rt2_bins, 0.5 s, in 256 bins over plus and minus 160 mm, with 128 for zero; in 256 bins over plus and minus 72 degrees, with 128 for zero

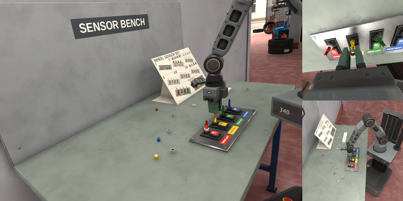R 333 -229 89, 0 0 -100, -87 -49 0, 16. Base. Camera 794 404 435, -28 -90 -34, -93 34 -13

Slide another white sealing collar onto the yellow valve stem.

0 128 128 119 128 128 128 255 128 128 128
